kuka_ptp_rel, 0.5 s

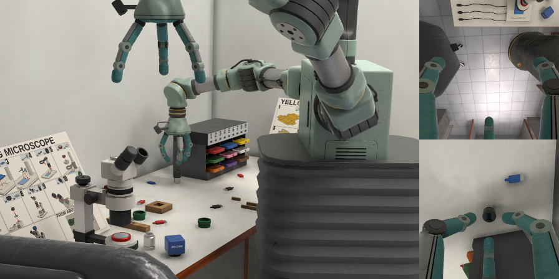R joints 89 69 -107 56 -106 89 -146, 454 -645 89, 0 0 -100, 26 -97 0, 48, tips 0 -32 146, 28 16 146, -28 16 146. L joints 151 50 -126 75 -119 149 -131, 426 419 506, -1 0 -100, 0 -100 0, 142, tips 0 82 147, 71 -41 147, -71 -41 147. Torso joints 334. Base. Camera 331 1601 638, 0 -98 -21, -100 -1 2

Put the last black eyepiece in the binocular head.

R: PTP_REL {A1 -5.37, A2 -1.30, A3 1.24, A4 -2.39, A5 3.20, A6 -4.78, A7 0.45}
R: GRIP(46.7)
R: SET_thumb({thumb_x 0.0, thumb_y 1.2, thumb_z 0.1})
R: SET_middle({middle_x 1.6, middle_y -0.5, middle_z 0.0})
